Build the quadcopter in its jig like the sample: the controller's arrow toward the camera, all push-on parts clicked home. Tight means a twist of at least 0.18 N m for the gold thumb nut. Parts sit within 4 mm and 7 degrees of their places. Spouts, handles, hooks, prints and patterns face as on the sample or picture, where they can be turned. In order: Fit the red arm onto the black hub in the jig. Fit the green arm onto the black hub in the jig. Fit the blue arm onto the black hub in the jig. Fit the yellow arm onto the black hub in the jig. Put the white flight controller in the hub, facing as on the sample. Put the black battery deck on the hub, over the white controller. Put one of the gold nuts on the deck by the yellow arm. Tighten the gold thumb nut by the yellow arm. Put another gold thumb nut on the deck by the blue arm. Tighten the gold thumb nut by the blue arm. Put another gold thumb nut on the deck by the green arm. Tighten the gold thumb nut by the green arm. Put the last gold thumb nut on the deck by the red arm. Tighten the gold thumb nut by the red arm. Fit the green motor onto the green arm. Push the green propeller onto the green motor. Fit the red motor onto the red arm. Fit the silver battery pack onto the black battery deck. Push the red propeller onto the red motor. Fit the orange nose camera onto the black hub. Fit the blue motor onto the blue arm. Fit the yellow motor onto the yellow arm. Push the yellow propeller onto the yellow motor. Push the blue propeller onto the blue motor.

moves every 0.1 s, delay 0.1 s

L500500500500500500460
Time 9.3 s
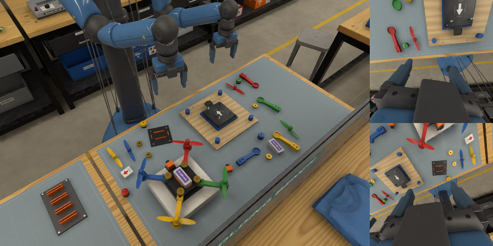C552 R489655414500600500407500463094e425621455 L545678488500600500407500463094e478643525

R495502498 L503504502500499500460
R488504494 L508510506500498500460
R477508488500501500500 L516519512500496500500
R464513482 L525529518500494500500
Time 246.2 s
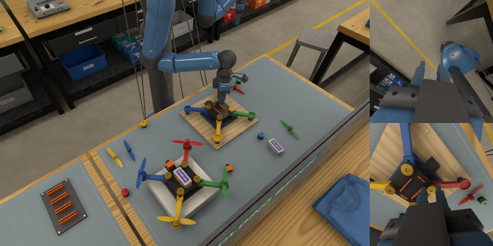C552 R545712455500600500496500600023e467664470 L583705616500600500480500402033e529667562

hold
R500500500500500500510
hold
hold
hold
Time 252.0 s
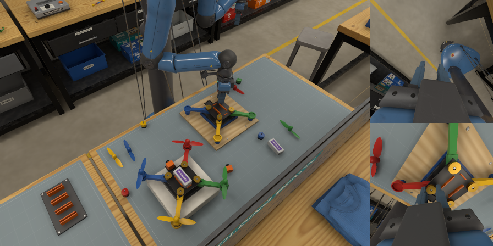C552 R545712455499600500481500402024e467664470 L583705617500600500480500402033e529667562

R501500500500551500500
R500499500500551499500
R500499500500551499500
R500500500500550500500
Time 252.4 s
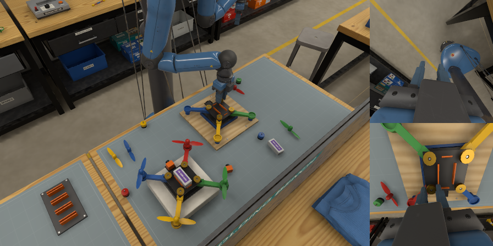C552 R545712455500600500417500444024e467664470 L583705616500600500480500402033e529667562

R501500500500550500500
R500499500500549500500
R500499500500533500500
R500499500500513500500
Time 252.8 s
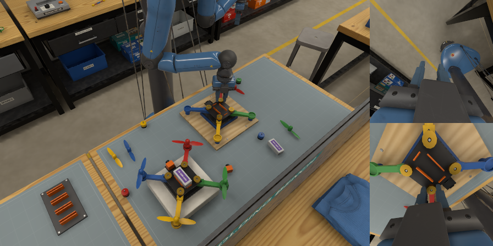C552 R545712455500600500401500513024e467664470 L583705617500600500480500402033e529667562

hold
hold
R500499500500508500500
R500499500500515500500
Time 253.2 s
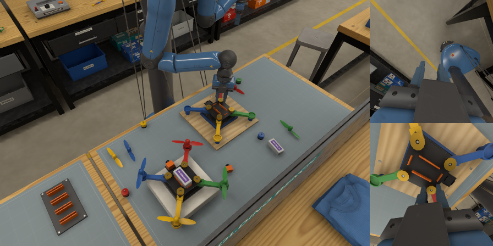C552 R545712455500600500402500520024e467664470 L583705616500600500480500402033e529667562

R500499500500517500500
R500499500500518500500
R500499500500519499500
R500499500500517499500
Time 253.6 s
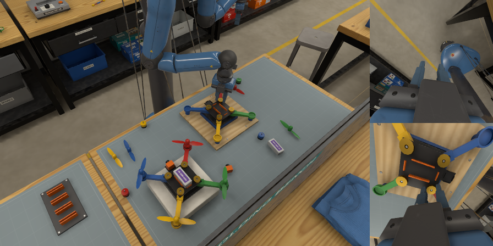C552 R545712455500600501411500545024e467664470 L583705616500600500480500402033e529667562

R500499500500513500500
R500499500500509500500
R500499500500507500500
R500499500500507500500
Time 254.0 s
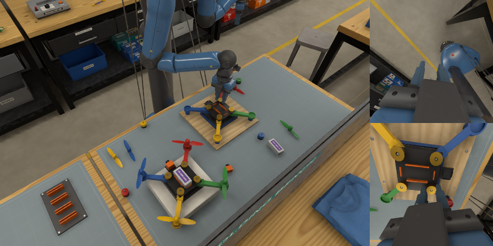C552 R545712455500600501419500559024e467664470 L583705616500600500480500402033e529667562

R500499500500507500500
R500499500500507500500
R500499499500507500500
R500500500500507500500
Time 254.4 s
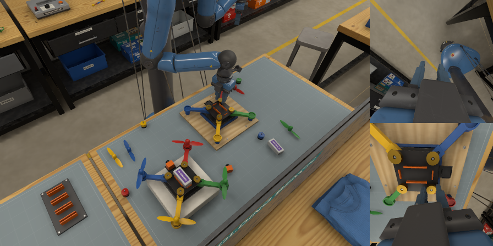C552 R545712455500600501425500566024e467664470 L583705616500600500480500402033e529667562

R500500500499507500500
R500499500500507500500
R500499500500507500500
R499499500500507500500
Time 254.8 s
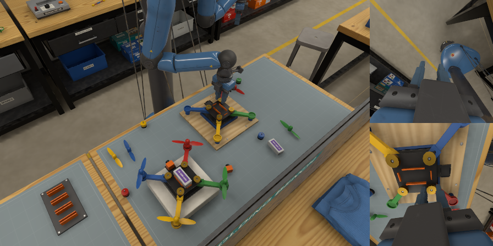C552 R545712455500600501432500573024e467664470 L583705616500600500480500402033e529667562

R500499500500511500500
R500500500500516500500
R500500500500517500500
R500500500500517500500
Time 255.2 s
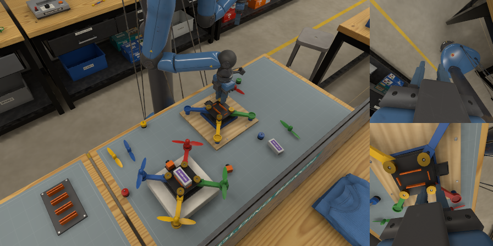C552 R545712455500600500447500585024e467664470 L583705617500600500480500402033e529667562

R500500500500517500500
R500500500500518500500
R499500500500519500500
R499500500500518500500
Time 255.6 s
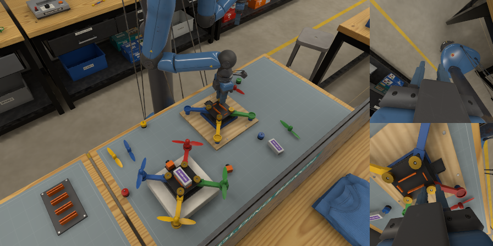C552 R545712455500600500470500595023e467664470 L583705616500600500480500402033e529667562

R500500500500494500500
hold
hold
hold
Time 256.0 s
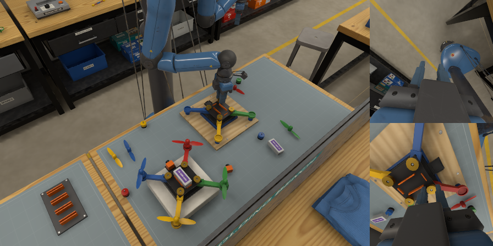C552 R545712455500600500469500595023e467664470 L583705617500600500480500402033e529667562

hold
R501500500500509500500
R501500500500518500500
R500500500500514500500
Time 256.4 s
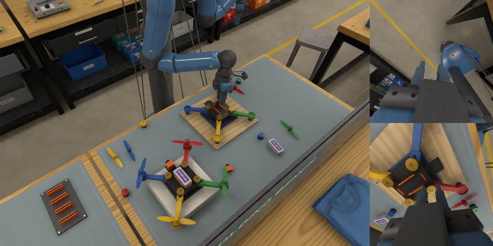C552 R545712455500600500481500598023e467664470 L583705616500600500480500402033e529667562

R499500500500507500500
hold
hold
R499500500500502500523
hold
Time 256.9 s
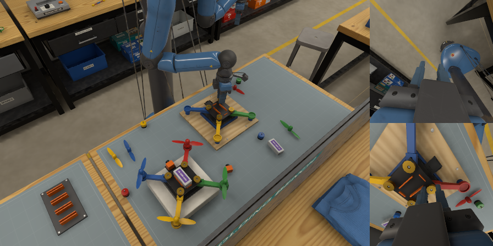C552 R545712455501600500485500599023e467664470 L583705616500600500480500402033e529667562

hold
hold
hold
hold
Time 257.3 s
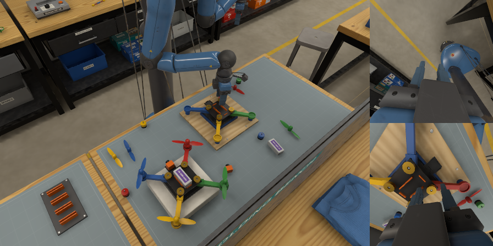C552 R545712455501600500487500599046e467664470 L583705616500600500480500402033e529667562

R501495500
R501488501
R506483510500497500500
R515483524500492500500
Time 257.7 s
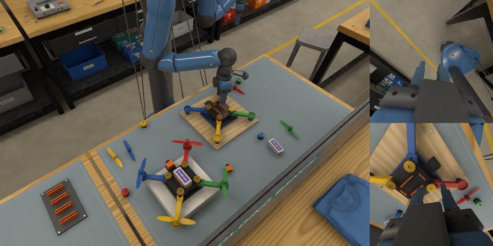C552 R546708457501600500485500599046e468664469 L583705616500600500480500402033e529667562

R522487534500488500500
R526493540500486500500
R527498542501485500500
R527500542501485501500
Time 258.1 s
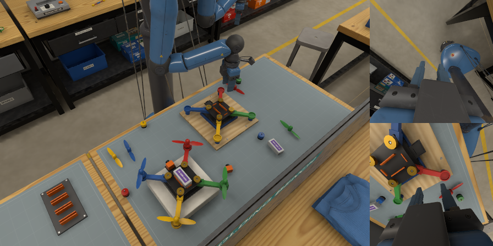C552 R556704474501600500465501594046e480667463 L583705616500600500480500402033e529667562

R527500542500485500500
R526500542500485500500
R526503542501486500500
R526507540501486500500
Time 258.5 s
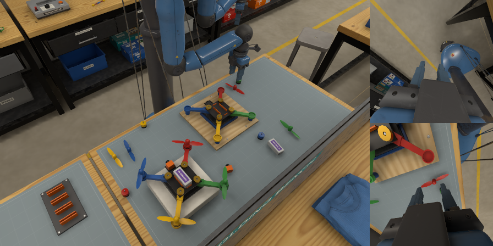C552 R568705493500600499445501584046e496668466 L583705616500600500480500402033e529667562

R522515534501488500500
R516526525501491500500
R510530515501495500500
R505524507
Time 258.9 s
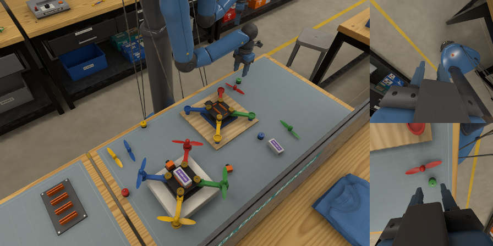C552 R575714504499600500434500575046e504667470 L583705617500600500480500402033e529667562

R501515501500499499500
hold
hold
R500500500
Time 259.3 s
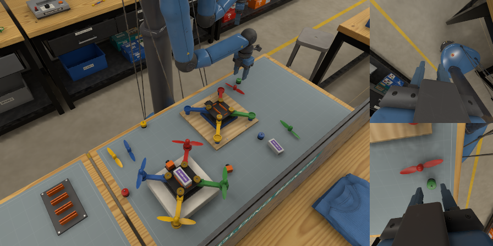C552 R575718505500600500433500575046e504667470 L583705616500600500480500402033e529667562

hold
R500503500
R500507500500501500500
R499511500
R499515500
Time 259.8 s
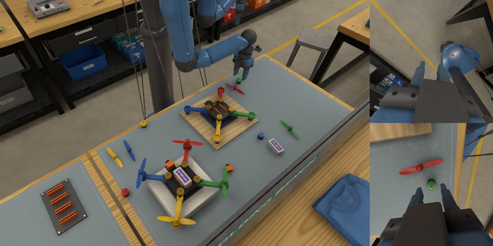C552 R575720505500600500434500575046e503667470 L583705617500600500480500402033e529667562

R500515500
R500513500501501500500
R500508500
R500503500500500500500
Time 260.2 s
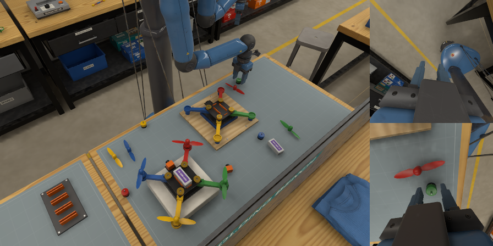C552 R575727505500600500435500576046e503667470 L583705617500600500480500402033e529667562

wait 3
R500500500500500500460
R500500500500500500460
R500500500500500500460
hold
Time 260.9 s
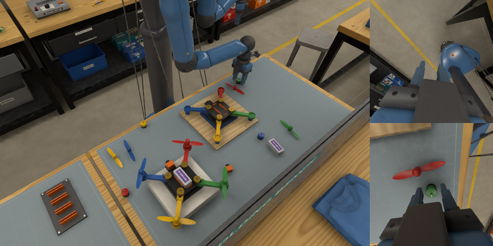C552 R575727505500600500435500576046e503667470 L583705616500600500480500402033e529667562

hold
R500499500500500500468
hold
hold
R500495499
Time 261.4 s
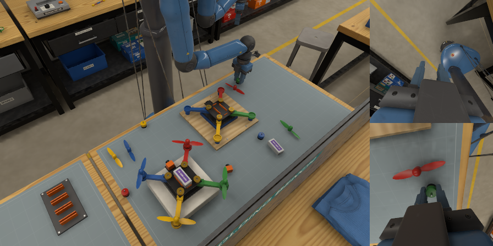C552 R575727505500600500435500576026e503667470 L583705617500600500480500402033e529667562

R500486499
R500476492500502500500
R501467480500504500500
R502467467500507500500
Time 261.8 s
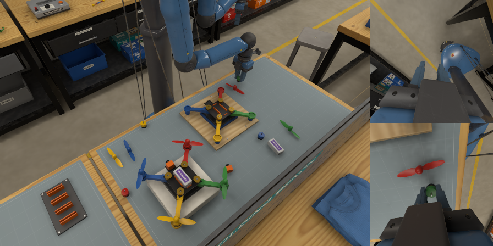C552 R575719502500600501436500577025e502667469 L583705617500600500480500402033e529667562

R502476456500509501500
R502485449499510501500
R503492447499511500500
R504496446499512500500
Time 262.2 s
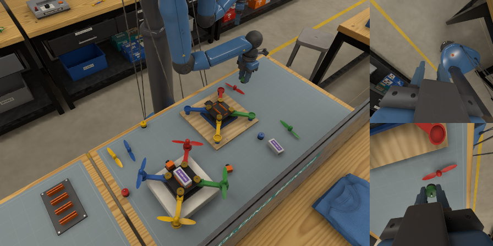C552 R577709482500600501447499585025e500667466 L583705616500600500480500402033e529667562

R503499446499512500500
R503501447499511500500
R503502448499511500500
R503503449499510500500
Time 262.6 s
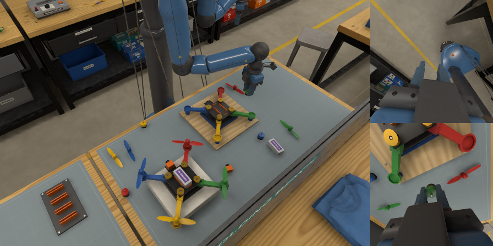C552 R579709459500600501463499593025e501667464 L583705617500600500480500402033e529667562

R503505451499510500500
R503508459499509500500
R502510472499506500500
R501508485499503500500
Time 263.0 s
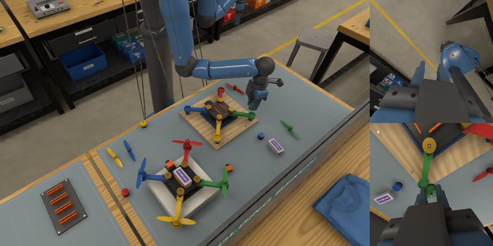C552 R580712440500600501477499597025e505667462 L583705616500600500480500402033e529667562

R500504494
hold
hold
hold
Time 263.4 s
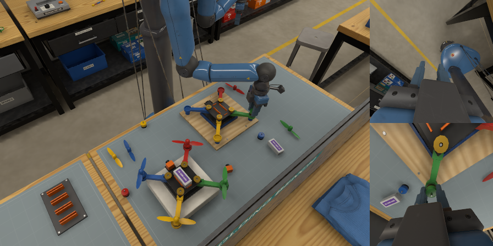C552 R580714437500600500478500598025e505667461 L583705617500600500480500402033e529667562

R501501500
R501503501
R500504501
R500505500
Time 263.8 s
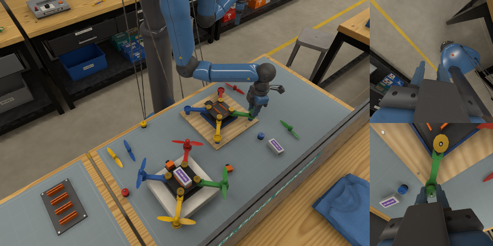C552 R581715438500600500478500598025e505667461 L583705616500600500480500402033e529667562

R500505500
R500505500
R500504500
hold
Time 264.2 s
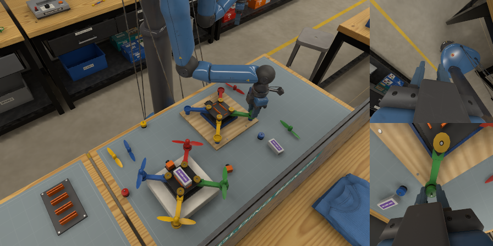C552 R581717438500600500478500598025e505667461 L583705617500600500480500402033e529667562

hold
R500504500
R500507500
R500511500
R499514500
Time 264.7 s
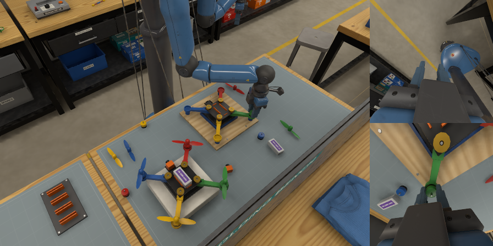C552 R581717438501600499478501598025e505667461 L583705617500600500480500402033e529667562

R499514500
R500512500
R500507500
R500501500
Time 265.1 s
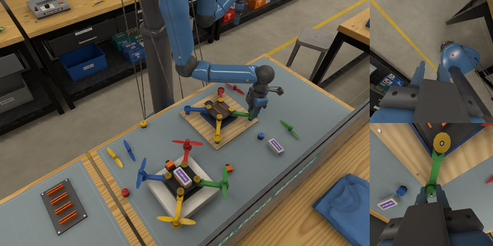C552 R581717437501600500478501598025e505667461 L583705617500600500480500402033e529667561

R500500500
hold
hold
R500500500500500500515
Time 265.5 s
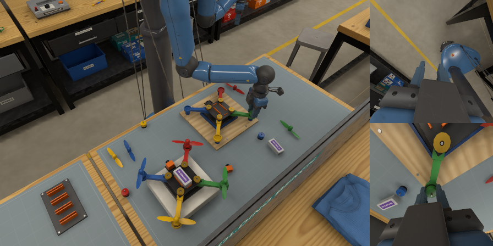C552 R581717437500600500478500598025e505667462 L583705616500600500480500402033e529668562

hold
hold
hold
R500498500
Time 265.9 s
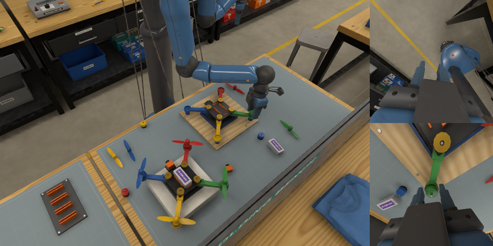C552 R581717437500600500478500598040e505667462 L583705616500600500480500402033e529667562

R500491500
R501482500500499500500
R507474498501492500500
R514470496500483500500
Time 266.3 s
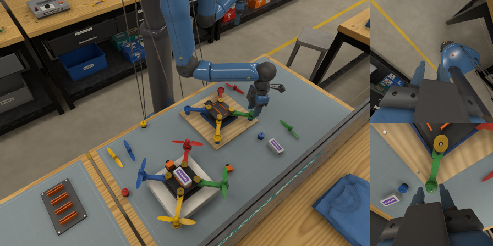C552 R582710437500600500473500596040e507666461 L583705617500600500480500402033e529667562

R521480493500474501500
R526493492500468501500
R527499492500467500500
R527500492500466500500
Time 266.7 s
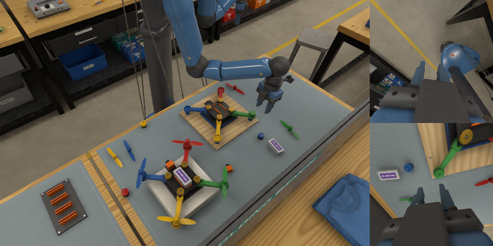C552 R593705434499600500434500575040e518664457 L583705616500600500480500402033e529667562

R527500492500466500500
R526499492500467500500
R526499491500466499500
R527500491500466499500
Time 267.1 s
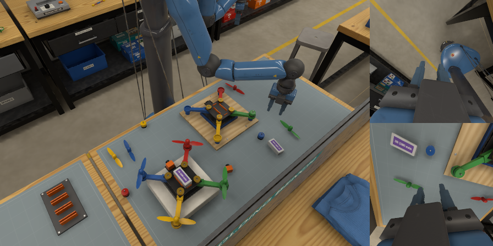C552 R605705431499600500405499532040e530659454 L583705616500600500480500402033e529667562

R527500492500466500500
R527500492500466500500
R527500492500467499500
R526504492500468499500
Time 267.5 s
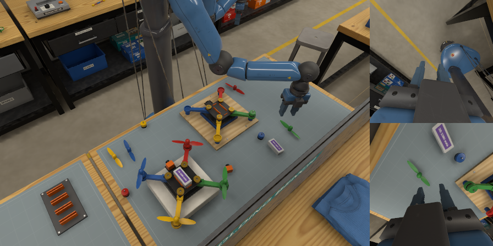C552 R617705427500600500402500480040e541653450 L583705616500600500480500402033e529667562

R522518493500472500500
R516530495500479500500
R509530497500488499500
R503522499
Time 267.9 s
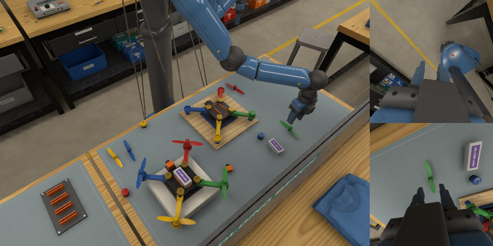C552 R624714425499600500413499451040e548647448 L583705616500600500480500402033e529667562

R500511500499499500500
hold
hold
hold
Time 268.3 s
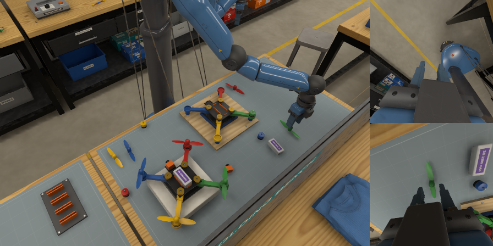C552 R624718425499600499414499449040e550646448 L583705617500600500480500402033e529667562

R500506500
R499512499501500499500
R499516499
R500517499
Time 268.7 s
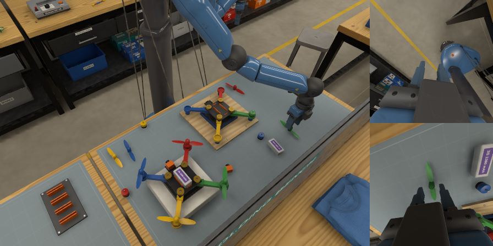C552 R624723425500600500414500449040e550646448 L583705616500600500480500402033e529667562

R500515499
R500512500
hold
R500501500
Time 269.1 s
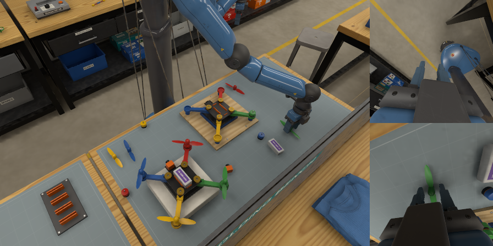C552 R624728425500600500414500449040e552644447 L583705616500600500480500402033e529667562

hold
hold
R500500500500500500460
hold
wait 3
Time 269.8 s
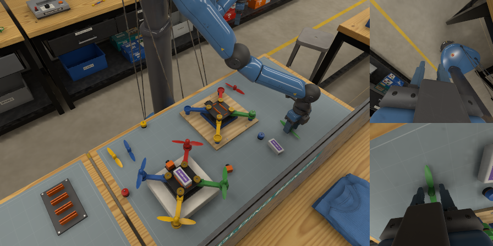C552 R624728425500600500414500449033e552643447 L583705616500600500480500402033e529667562

hold
hold
hold
R500498500
R500491500
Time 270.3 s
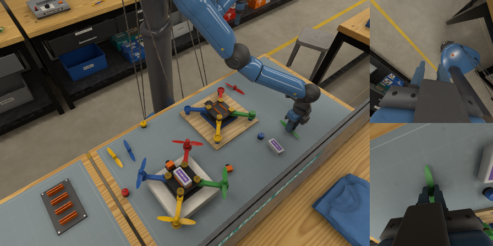C552 R624728425500600500414500449017e552644447 L583705616500600500480500402033e529667562

R499482500500501500500
R495469502500502500500
R489458504500504500500
R479458507500509501500
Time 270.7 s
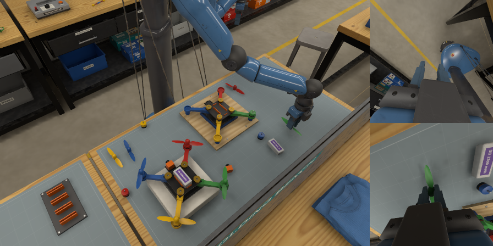C552 R623718425501600500413501451017e546649449 L583705616500600500480500402033e529667562

R468464510500514501500
R459476512500517501500
R454486514500519501500
R452494515501521501500
